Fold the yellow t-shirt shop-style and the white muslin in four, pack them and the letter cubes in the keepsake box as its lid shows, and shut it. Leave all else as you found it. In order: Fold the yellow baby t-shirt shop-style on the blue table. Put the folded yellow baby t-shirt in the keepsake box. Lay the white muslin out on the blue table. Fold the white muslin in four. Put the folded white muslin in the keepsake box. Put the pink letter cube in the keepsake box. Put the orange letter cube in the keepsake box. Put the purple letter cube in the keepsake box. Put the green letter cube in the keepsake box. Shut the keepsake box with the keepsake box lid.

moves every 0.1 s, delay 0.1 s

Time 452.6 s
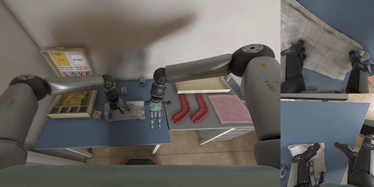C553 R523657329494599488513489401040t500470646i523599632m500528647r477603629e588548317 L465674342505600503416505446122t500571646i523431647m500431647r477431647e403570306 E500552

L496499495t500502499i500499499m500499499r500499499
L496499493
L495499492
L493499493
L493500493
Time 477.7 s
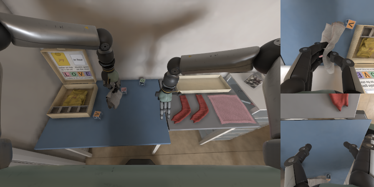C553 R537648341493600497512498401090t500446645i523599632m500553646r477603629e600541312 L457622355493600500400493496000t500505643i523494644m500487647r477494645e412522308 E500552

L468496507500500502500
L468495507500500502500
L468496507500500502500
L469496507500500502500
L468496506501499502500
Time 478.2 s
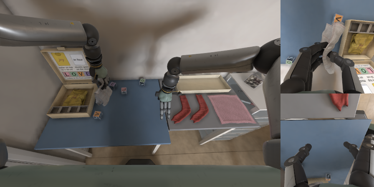C553 R538648341493600497512498401090t500446645i523599632m500553646r477603629e600541312 L441620360490600499401490496000t500505643i523494644m500487647r477494645e406521304 E500552

L468497506501499502500
L467498506500500502500
L467498506500500502500
L467498506500499502500
L468499505500500502500
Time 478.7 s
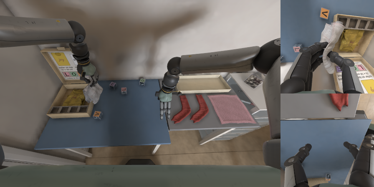C553 R538648341493600497512498401090t500446645i523599632m500553646r477603629e600541312 L423619364487599500401487495000t500505643i523494644m500487647r477494645e400522301 E500552

L469499504500500502500
L469499505501500502500
L468499505501500502500
L467499505500500502500
L467499505500500502500
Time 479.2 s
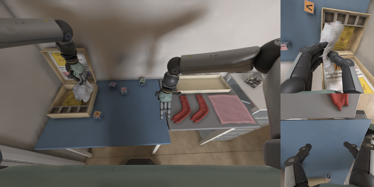C553 R538648341493600497512498401090t500446645i523599632m500553646r477603629e600541312 L405619367484599500401484495000t500505643i523494644m500487647r477494645e397524299 E500552

L468500505500500502500
L469500505500500502500
L468500504e503505504
L468499503501500502500e501506503
L468499502
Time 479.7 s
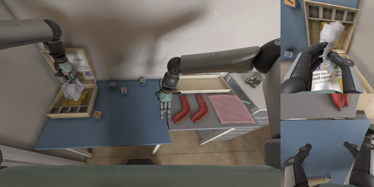C553 R538648341493600497512498401090t500446645i523599632m500553646r477603629e600541312 L386620370482598499402482495000t500505643i523494644m500487647r477494645e396526299 E500552

L469500501500500502500
L469501500500500502500e500515505
L470503499500500502500
L470507498500500503500
L471510498
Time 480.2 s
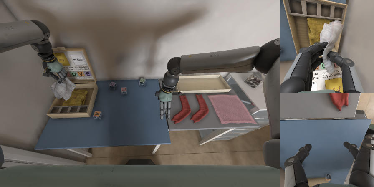C553 R538648341493600497512498401090t500446645i523599632m500553646r477603629e600541312 L369621371479598499402479495000t500505643i523494644m500487647r477494645e395532300 E500552

L471513498501500502500e502523507
L473514498501500502500e504526508
L484509497500500502500e505520507
L497502498e505508505
hold
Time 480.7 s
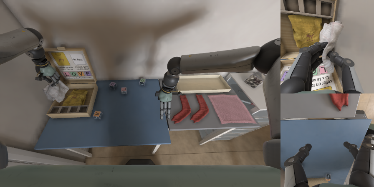C553 R538648341493600497512498401090t500446645i523599632m500553646r477603629e601541312 L356628371476597499403476495000t500505643i523494644m500487647r477494645e395541302 E500552

hold
hold
hold
L502499498
hold
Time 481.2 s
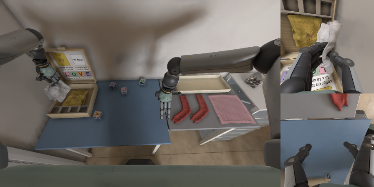C553 R538648341493600497512498401090t500446645i523599632m500553646r477603629e600541312 L356628371475597500403475495000t500505643i523494644m500487647r477494645e394540302 E500552

hold
L502498497
hold
hold
hold
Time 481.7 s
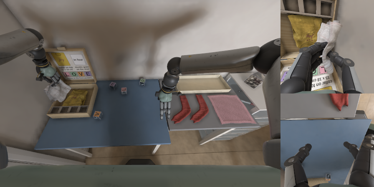C553 R538648341493600497512498401090t500446645i523599632m500553646r477603629e600541312 L357628371475597500403475495000t500505643i523494644m500487647r477494645e394540301 E500552

hold
hold
hold
hold
hold
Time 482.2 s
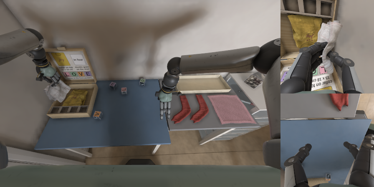C553 R538648341493600497512498401090t500446645i523599632m500553646r477603629e600541312 L357628371475597500403475495000t500505643i523494644m500487647r477494645e394540301 E500552

hold
hold
hold
hold
hold
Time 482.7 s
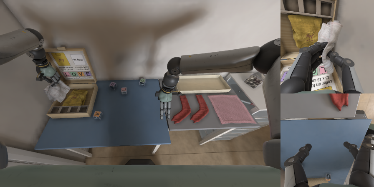C553 R538648341493600497512498401090t500446645i523599632m500553646r477603629e600541312 L357628371475597500403475495000t500505643i523494644m500487647r477494645e394540301 E500552

hold
hold
hold
hold
hold
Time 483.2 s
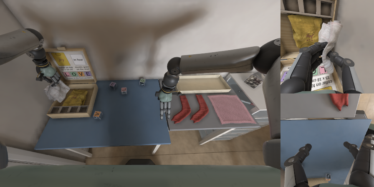C553 R538648341493600497512498401090t500446645i523599632m500553646r477603629e600541312 L357628371475597500403475495000t500505643i523494644m500487647r477494645e394540301 E500552

hold
hold
hold
hold
hold
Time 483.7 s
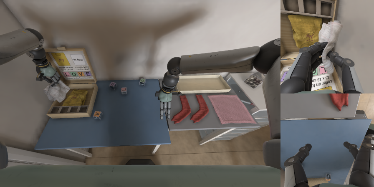C553 R538648341493600497512498401090t500446645i523599632m500553646r477603629e600541312 L357628371475597500403475495000t500505643i523494644m500487647r477494645e394540301 E500552

hold
hold
hold
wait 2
L503506498501498500500
L505513499501497500500
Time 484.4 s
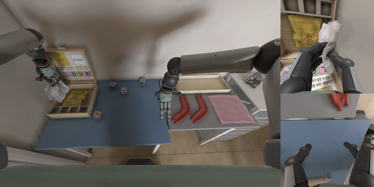C553 R538648341493600497512498401090t500446645i523599632m500553646r477603629e600541312 L357629371475597500403475494000t500505643i523494644m500487647r477494645e394541301 E500552

L506516499501496501500
L507516499501496501500
L508515499501497502500
L509514498501498503500
L510514498501499503500
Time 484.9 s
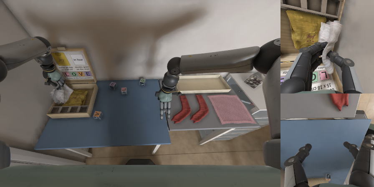C553 R538648341493600497512498401090t500446645i523599632m500553646r477603629e600541312 L360639371473596500405473488000t500505643i523494644m500487647r477494645e394545302 E500552

L510514498500500503500
L511514499500500504500
L513514499500499504500
L512513498500499504500
L512513498501500504500
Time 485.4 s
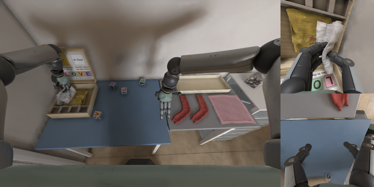C553 R538648341493600497512498401090t500446645i523599632m500553646r477603629e600541312 L365647371466594499407466487000t500505643i523495644m500487647r477494645e397549304 E500552

L513512499501500503500
L512512499500500503500
L513512499500500504500
L514511499500500504500
L515511499500500503500
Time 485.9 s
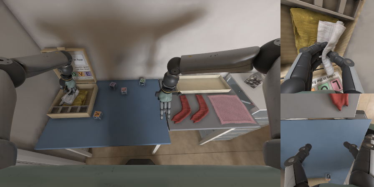C553 R538648341493600497512498401090t500446645i523599632m500553646r477603629e600541312 L372654372460592499409460487000t500505643i523495644m500487647r477494645e401554307 E500552

L514510498500500503500
L514509498500500503500
L515509498500500503500
L516509499500500503500
L515508498500500503500
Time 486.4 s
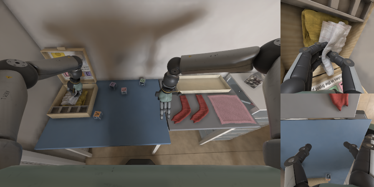C553 R538648341493600497512498401090t500446645i523599632m500553646r477603629e600541312 L380661372455589499412455487000t500505643i523495644m500487647r477494645e406558309 E500552

L509504498
hold
hold
hold
hold
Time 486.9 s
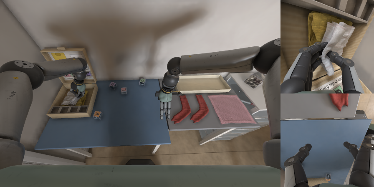C553 R538648341493600497512498401090t500446645i523599632m500553646r477603629e600541312 L382662372454589499412454487000t500505643i523495644m500487647r477494645e408559310 E500552

hold
L500498499
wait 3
L502499499
L504500499500500499500
L505501498
L505502498500500499500
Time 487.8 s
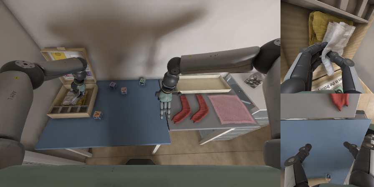C553 R538648341493600497512498401090t500446645i523599632m500553646r477603629e600541312 L383662372454589499412455487000t500505643i523495644m500487647r477494645e408559310 E500552

L506501498501501498500
L506501498
L505500498500500499500
L506501499500500498500
L506501499500500497500
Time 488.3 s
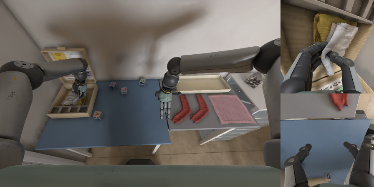C553 R538648341493600497512498401090t500446645i523599632m500553646r477603629e600541312 L386663372457590500410458487000t500505643i523495644m500487647r477494645e407559310 E500552

L505500498500500497500
L505500498500500497500
L506500498500500496500
L506500498500500496500
L506500499500500496500
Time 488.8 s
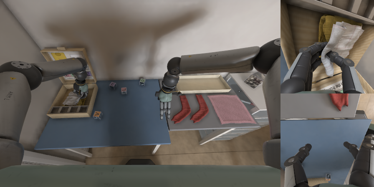C553 R538648341493600497512498401090t500446645i523599632m500553646r477603629e600541312 L389664372463593500408464487000t500505643i523495644m500487647r477494645e406559309 E500552

hold
hold
L501499498
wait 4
Lt500495497m500508497r500500499
Lt500504500i500494501m500501499r500494501
Lt500516502i500485502m500492500r500485502
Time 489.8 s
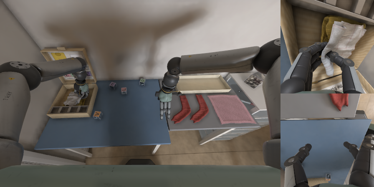C553 R538648341493600497512498401090t500446645i523599632m500553646r477603629e600541312 L390665372465594500407465487000t500505643i523495644m500488647r477494644e406559309 E500552

Lt500521502i500482502m500487500r500482502
Li500485501
hold
hold
hold
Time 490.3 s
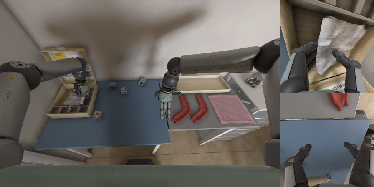C553 R538648341493600497512498401090t500446645i523599632m500553646r477603629e600541312 L390665372465594500407465487032t500525645i523476646m500475647r477476646e406559309 E500552

hold
hold
L502492499t500503500i500498500m500498500r500498500
L503486499t500502500
L503483498t500504500i500496500m500496500r500496500
L502483498t500502500i500499500m500499500r500498500
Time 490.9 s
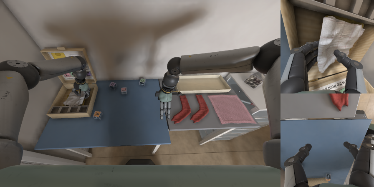C553 R538648341493600497512498401090t500446645i523599632m500553646r477603629e600541312 L390661372465594500407465487037t500528645i523473646m500473647r477474647e404556309 E500552

L501483498t500503500i500498500m500498500r500497500
L500483499500500499500
L497485499i500498500m500498500
L496486499500500499500
L494487498500501497500
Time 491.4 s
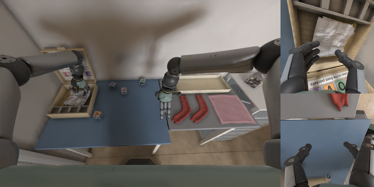C553 R538648341493600497512498401090t500446645i523599632m500553646r477603629e600541312 L390653372466594500407466487043t500531645i523471646m500471647r477471647e401551307 E500552

L490488498499502495500
L486490498499503495500
L485492498499503495500
L491496497
L497498498500500499500
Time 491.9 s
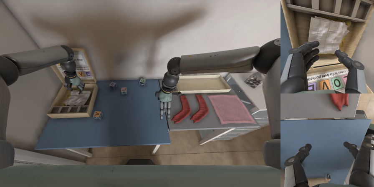C553 R538648341493600497512498401090t500446645i523599632m500553646r477603629e600541312 L383648372474597500404474492044t500531645i523470646m500470647r477470647e397549304 E500552

hold
hold
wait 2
L501499498
hold
hold
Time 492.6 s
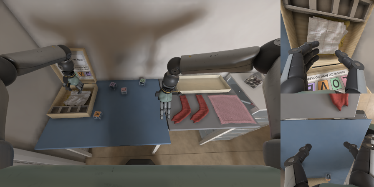C553 R538648341493600497512498401090t500446645i523599632m500553646r477603629e600541312 L383648372474597500404474491044t500531645i523470646m500470647r477470647e397549304 E500552

Lt500501500r500499500
Lt500507502i500489502m500494501r500490502
Lt500521504i500466502m500479503r500470502
Lt500536502i500446494m500465501r500450496
Lt500535500i500440481m500464499r500442484
Lt500529496i500463485m500474496r500462486
Lt500515496i500481488m500487497r500480489
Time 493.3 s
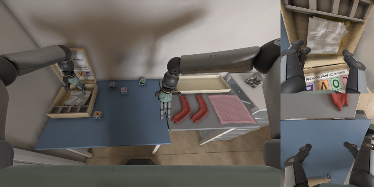C553 R538648341493600497512498401090t500446645i523599632m500553646r477603629e600541312 L383648372474597500404474491120t500568648i523406636m500431648r477410639e397549304 E500552

Lt500508497i500491493r500488491
Lr500491493
L502499498500499500500t500500499m500502500
L508498496501494499500t500498501i500500499m500505502r500498498
L514496494503489497500t500494502i500502502m500511503r500502502
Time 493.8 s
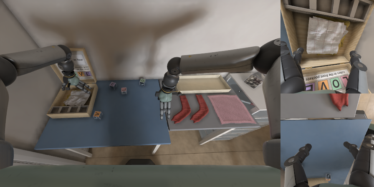C553 R538648341493600497512498401090t500446645i523599632m500553646r477603629e600541312 L384648371475597499404475489126t500574645i523398629m500428647r477397629e397549304 E500552

L516496494503486497500t500498500i500499499m500502500r500500499
L516497493502485497500i500499499m500499500r500499499
L518497494502486497500t500496501i500501501m500504501r500501501
L517497494503486497500t500500499i500499499m500500498r500498498
L518497495503485497500t500497499m500501498e500499501
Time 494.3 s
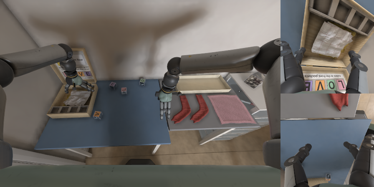C553 R538648341493600497512498401090t500446645i523599632m500553646r477603629e600541312 L392647369480598499409481464119t500570646i523400632m500434649r477400632e394549302 E500552

L517497495503485497500t500498499m500499498e501496501
L518497495503486497500t500497499m500503499e502497501
L518498496503486497500t500497500m500504500e502498501
L518499497502486497500t500496500m500505500e503500503
L519499497502486497500m500505500e504502503
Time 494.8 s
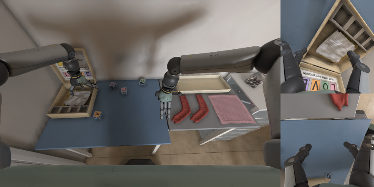C553 R538647341493600497512498401090t500446645i523599632m500553646r477603629e600541312 L403645367487599499423489437110t500565645i523399631m500438647r477400632e393546302 E500552

L519498498502485497500t500497500m500505500e505498504
L519500497502485498500t500496500m500505500e508499505
L519498499502486499500m500504500e509499506
L520499499501485499500t500496500m500505500
L520499499501485498500
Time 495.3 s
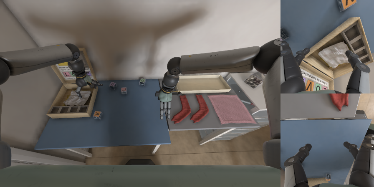C553 R538648341493600497512498401090t500446645i523599632m500553646r477603629e600541312 L413646367491600499444494418098t500560646i523399631m500445647r477400632e396547303 E500552

L520500499501485498500t500497499m500504500e511498507
L520500499501485499500t500497499m500503500
L520499499501485499500t500496499m500504500
L520500498501486498500
L521500499501485498500t500496500m500504500e510502506
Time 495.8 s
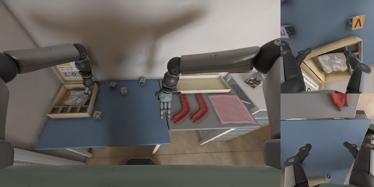C553 R538648341493600497512498401090t500446645i523599632m500553646r477603629e600541312 L424647367494600499469497405088t500555645i523399631m500450647r477400632e399547306 E500552

L521500499501485499500t500496500e511502507
L522500500501485499500m500504500e512505507
L522501499501485498500t500496500e510505506
L522501499501485498500t500496500m500504500e511502506
L521501499501486499500t500496500m500504500e512501507
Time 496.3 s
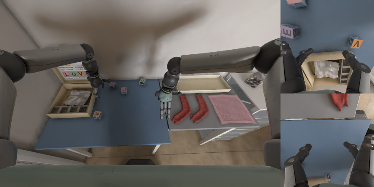C553 R538648341493600497512498401090t500446645i523599632m500553646r477603629e600541312 L435648367497600499494499400080t500552645i523399631m500454647r477400632e403548308 E500552

L522501499501486499500t500496500m500505500
L523501500501485498500t500496500
L521502499501486498500t500496500
L513501499500492499500
L504500499500498500500t500497500
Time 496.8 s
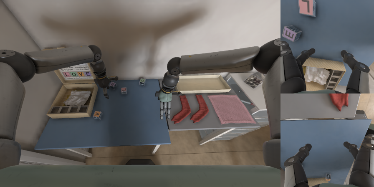C553 R538648341493600497512498401090t500446645i523599632m500553646r477603629e600541312 L446649368500600500520500402070t500547645i523399631m500459647r477400632e408551311 E500552

Lt500499500m500502500
Lt500495500i500499499m500508499r500498498
Lt500499500i500498498m500499500r500497497
Lt500498500m500498500r500496496
Li500497497r500496496
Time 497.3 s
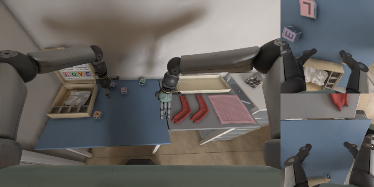C553 R538648341493600497512498401090t500446645i523599632m500553646r477603629e600541312 L447649368500600500521500402064t500543645i523400631m500462646r477401632e408551311 E500552

L499499499r500497498
hold
Lr500496497
Lr500498498
hold
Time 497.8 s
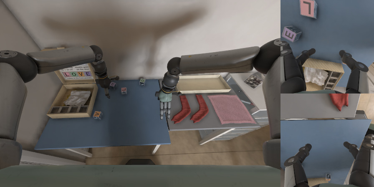C553 R538648341493600497512498401090t500446645i523599632m500553646r477603629e600541312 L446649368500600500521500402066t500543645i523400631m500459646r477397629e408551311 E500552

B503500495
Lr500498498 B513499482
Lr500497497 B524498467
B530497458
B529497460
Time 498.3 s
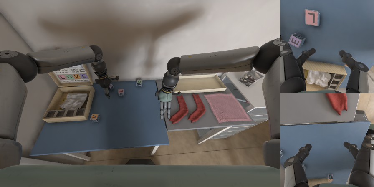C552 R538648342494600497512498401090t500446645i523599632m500553646r477603629e602542314 L447649369500600501521500402066t500543645i523400631m500459646r477400631e411551316 E500552

B521498473
B508500490
L497494491
hold
hold
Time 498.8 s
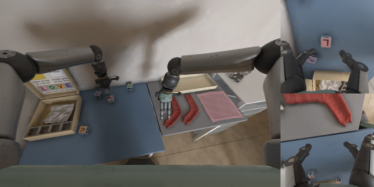C552 R538648340493600497512498401090t500446645i523599632m500553646r477603629e601541312 L446648368500600501521501402066t500543645i523400631m500459646r477400631e407550311 E500552

hold
hold
hold
hold
hold
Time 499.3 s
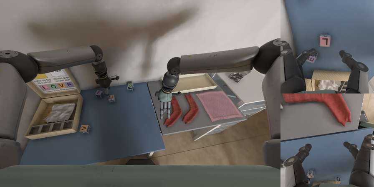C553 R537649340493600497512498401090t500446645i523599632m500553646r477603629e600541311 L446649368500600500521500402066t500543645i523400631m500459646r477400631e407551310 E500552

hold
L499508501i500498498m500501500r500498498
L499517504500499500500t500498500
L499520503500498500500t500497500m500504500
L499518502t500494500i500500499m500510499r500500499
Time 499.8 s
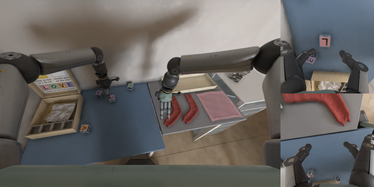C553 R538648341493600497512498401090t500446645i523599632m500553646r477603629e600541312 L446654369500600500522500402065t500543645i523400632m500460646r477401632e409554311 E500552

L500518500500499500500t500499500i500497497m500501500r500497497
L500518498
L500518498501499500500t500501500i500493494r500496496
L500519499i500496496
L500519499i500496496
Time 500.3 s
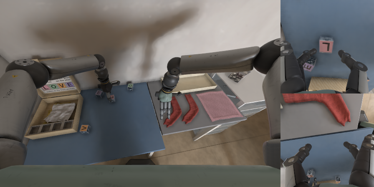C553 R538648341493600497512498401090t500446645i523599632m500553646r477603629e600541312 L446664370500600500524500403061t500540645i523400631m500462646r477402633e412561312 E500552

L500517498i500499499m500499500r500493494
L501509499
Lr500496496
L500499499
hold
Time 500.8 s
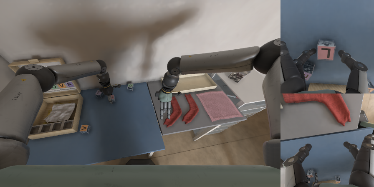C553 R538648341493600497512498401090t500446645i523599632m500553646r477603629e600541312 L446671370500600500524500403061t500540645i523397629m500461646r477398630e413564312 E500552

Lt500498500m500502500r500499499
Lt500495500m500505500
hold
Lt500499500m500501500
Lt500496499i500503502m500506499r500503503
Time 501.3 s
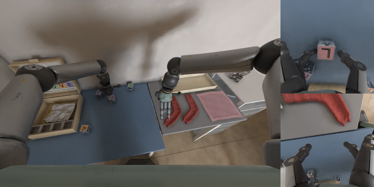C553 R538648341493600497512498401090t500446645i523599632m500553646r477603629e600541312 L446671370500600500524500403054t500537645i523398629m500465646r477397629e413564312 E500552

Lt500499500i500500499m500501500r500500501
Lt500498500i500499500m500503500
Lt500495500i500502502m500507499r500503502
Lm500506500r500505505
Lt500498500i500499499m500501500r500498498
Lm500500501
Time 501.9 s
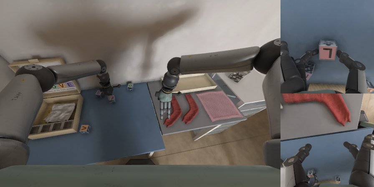C553 R538648341493600497512498401090t500446645i523599632m500553646r477603629e600541312 L446671370500600500524500403044t500533645i523401632m500472646r477403634e413564312 E500552

Lt500497500i500499500m500505500r500497497
Lt500495499i500505504m500508498r500505504
Lt500494499i500506505m500508498
Lt500494499i500506505m500508498r500506505
Li500506505m500507499r500506505
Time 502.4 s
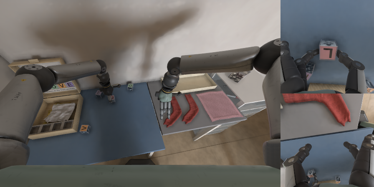C553 R538648341493600497512498401090t500446645i523599632m500553646r477603629e600541312 L446671370500600500524500403041t500532645i523403634m500473646r477404635e413564312 E500552

Li500507505r500507505
Li500507505
Li500506504r500503502
Li500505503r500503502
hold
